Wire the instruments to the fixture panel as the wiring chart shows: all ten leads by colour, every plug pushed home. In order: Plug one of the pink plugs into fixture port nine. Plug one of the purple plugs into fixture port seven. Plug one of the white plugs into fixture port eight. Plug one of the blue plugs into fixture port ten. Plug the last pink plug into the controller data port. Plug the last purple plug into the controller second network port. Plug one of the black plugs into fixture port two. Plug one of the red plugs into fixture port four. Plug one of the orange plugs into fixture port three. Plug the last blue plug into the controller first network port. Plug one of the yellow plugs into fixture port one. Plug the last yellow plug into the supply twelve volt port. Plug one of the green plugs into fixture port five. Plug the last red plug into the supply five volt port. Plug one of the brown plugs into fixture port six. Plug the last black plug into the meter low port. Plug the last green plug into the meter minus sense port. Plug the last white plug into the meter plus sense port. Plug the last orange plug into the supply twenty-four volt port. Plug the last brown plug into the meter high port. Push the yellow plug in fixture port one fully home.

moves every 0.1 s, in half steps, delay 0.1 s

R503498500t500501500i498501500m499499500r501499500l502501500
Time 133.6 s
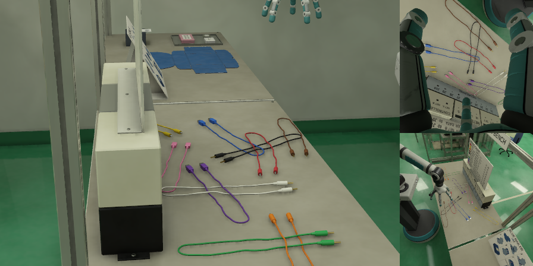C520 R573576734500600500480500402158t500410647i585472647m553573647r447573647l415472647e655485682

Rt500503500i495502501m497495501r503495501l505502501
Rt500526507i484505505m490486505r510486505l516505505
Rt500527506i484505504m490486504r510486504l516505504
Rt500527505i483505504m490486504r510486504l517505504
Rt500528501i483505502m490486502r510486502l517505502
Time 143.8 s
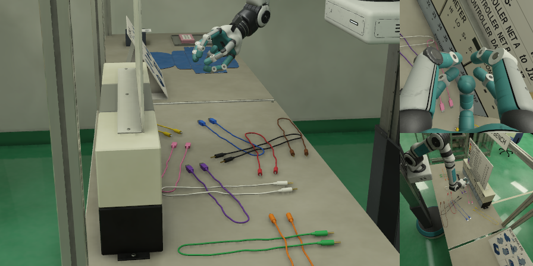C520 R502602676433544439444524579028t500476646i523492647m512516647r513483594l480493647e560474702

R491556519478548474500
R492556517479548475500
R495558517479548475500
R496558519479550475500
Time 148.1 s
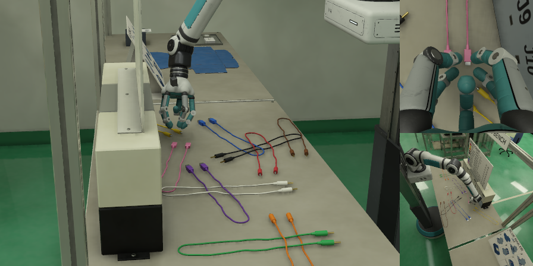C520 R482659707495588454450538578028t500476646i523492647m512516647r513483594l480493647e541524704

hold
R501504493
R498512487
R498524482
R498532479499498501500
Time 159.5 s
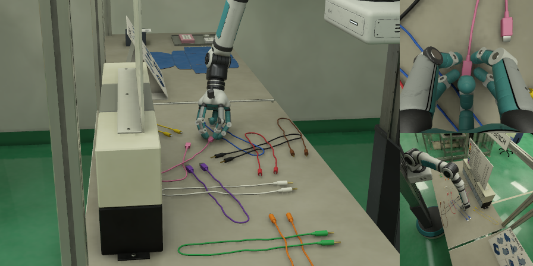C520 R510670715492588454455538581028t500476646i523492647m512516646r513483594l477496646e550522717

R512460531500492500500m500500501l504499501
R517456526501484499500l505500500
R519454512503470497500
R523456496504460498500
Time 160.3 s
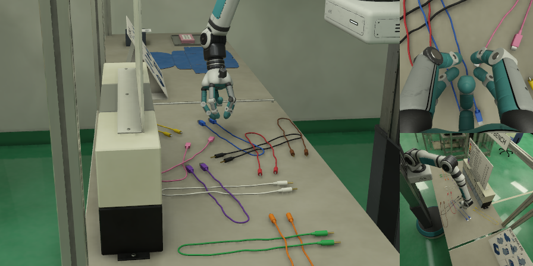C520 R519653718514590458423537552028t500476646i523492647m512516647r513483594l481493647e549506712

R522462471503442497500
R520464472501442496500
R517468475503440494500
R515470475503440494500
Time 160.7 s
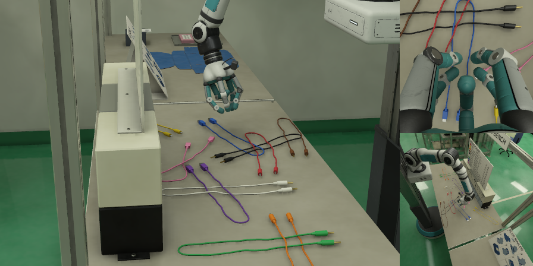C520 R523646713530590469409537520028t500476646i523492647m512516647r513483594l481493647e546501706

R510472477503442494500
R506476479501442493500
R502480477501442493500
R498484479503442491500
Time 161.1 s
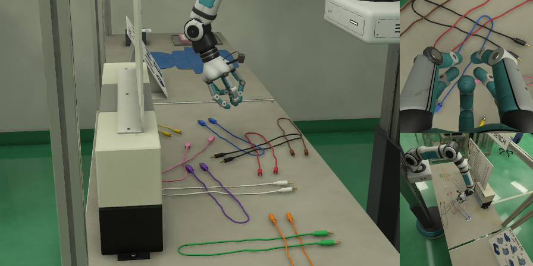C520 R526641708544589488411541480028t500476646i523492647m512516647r513483594l481493647e543495696

R494488480503442491500
R488490481503442491500
R484494479503442491500
R481498479504444490500
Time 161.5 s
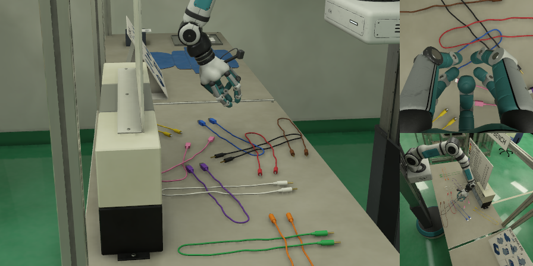C520 R523638704550586513434547441028t500476646i523492647m512516647r513483594l481493647e538494682

R475502480504444490500
R468504479504442490500
R464508477505442488500
R462510476505444488500
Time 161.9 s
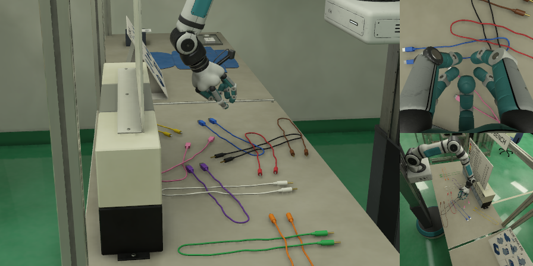C520 R518638701547582534464552423028t500476646i523492647m512516647r513483594l481493647e535496673

R458514475507444487500
R454516473507444487500
R449518472508442488500
R447520469508444488500
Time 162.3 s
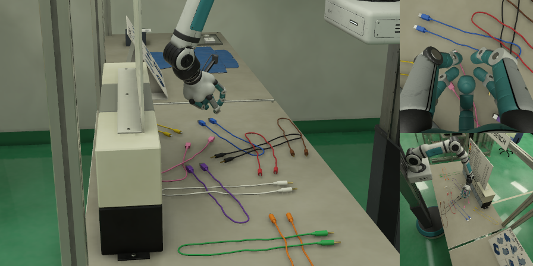C520 R506642695534575557510558419028t500476646i523492647m512516647r513483594l481493647e532505658

R448524468509446487500
R449528469510448490500
R458540475508458491500
R468550481505470494500
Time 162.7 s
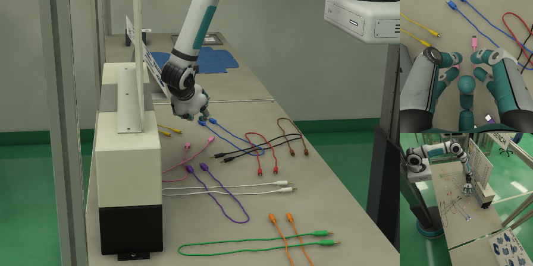C520 R494647688514568572545561434028t500476646i523492647m512516647r513483594l481493647e531515648

R483556489503482497500
R493556496503490500500
R500544500
R503528503
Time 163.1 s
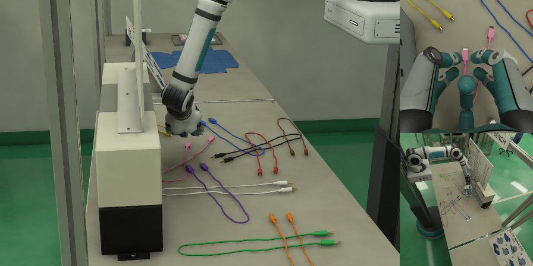C520 R490658686507565575554561442028t500476646i523492647m512516647r513483594l481493647e530526646

R503512503
hold
hold
hold
hold
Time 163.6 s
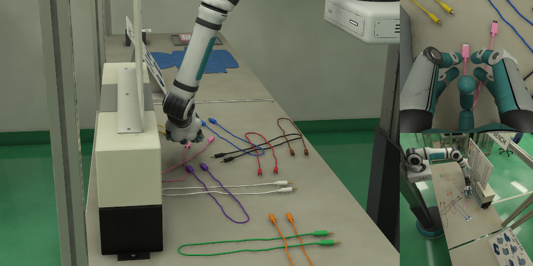C520 R490662686507565576554561442028t500476646i523492647m512516647r513483594l481493647e530529646

R502500504
hold
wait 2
R502500510
R503504517
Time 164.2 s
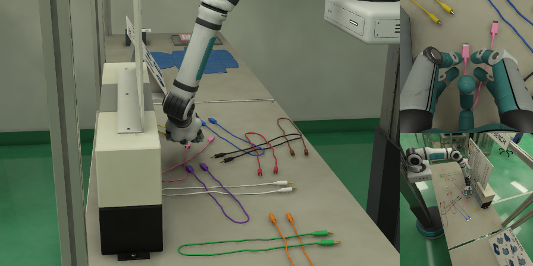C520 R490662686507565576554561442028t500476646i523492647m512516647r513483594l481493647e530530646

R502510527499502501500
R504514534499504501500
R504518537500504500500
R503522532
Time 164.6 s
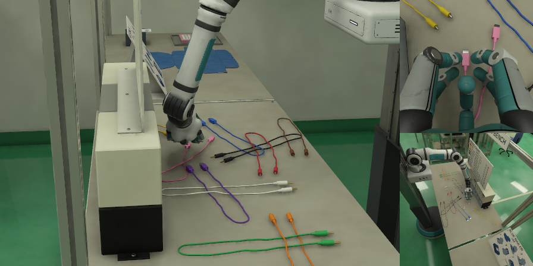C520 R491666693508566575552561441028t500476646i523492647m512516647r513483594l481493647e530533651

R504524523500502500500
R502522515
R503520508
R503514503
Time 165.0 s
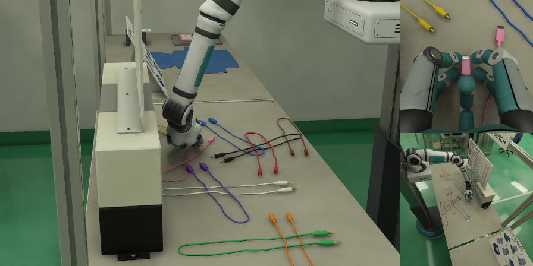C520 R491671697509565575552561440028t500476646i523492647m512516647r513483594l481493647e530538654

R503510500
R500506500l500501500
Rm499502500l499502500
Rm497504501l497504501
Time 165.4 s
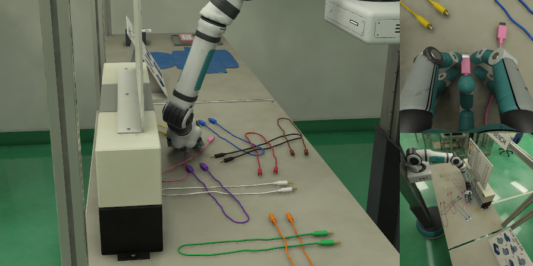C520 R491672697509565575552561440027t500476646i523492647m514514646r513483594l482492646e530540653

Rm495506501l495506501
Rm493507501l493507502
Rm490498500l505508500
Rm491494497l510507496
hold
Rm496500499l502504498
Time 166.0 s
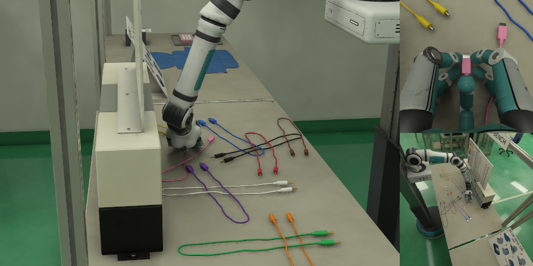C520 R491672697509565575552561440025t500476646i523492647m510512647r513483594l486495646e530540653

Rm495503500l500505499
Rm495504501l499504500
Rm496504501
Rm497505501
Rm498506502l499504500
Rl498503500
Rm498507502l497503501
